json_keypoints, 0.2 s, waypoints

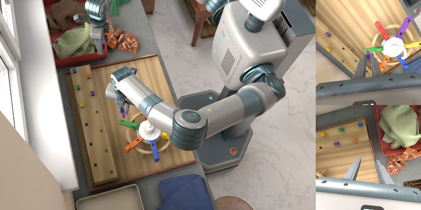R 612 -275 223, 0 0 -100, -36 -93 0, 52. L 591 71 211, 1 1 -100, -84 54 -1, 15. Base. Camera 717 677 1465, -20 -42 -89, -95 29 7
{"right": {"points": [611.7, -274.7, 342.5, 624.6, -241.1, 222.6, 598.9, -307.9, 222.5]}, "left": {"points": [589.8, 70.6, 331.2, 576.8, 80.7, 211.1, 605.9, 61.9, 211.4]}, "base": [0.0, 0.0, 0.000]}

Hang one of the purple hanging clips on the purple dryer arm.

{"right": {"points": [611.5, -274.6, 342.7, 624.6, -241.1, 222.7, 598.9, -307.9, 222.7]}, "left": {"points": [526.1, 78.6, 346.7, 519.6, 85.6, 226.7, 533.8, 71.5, 226.7]}}
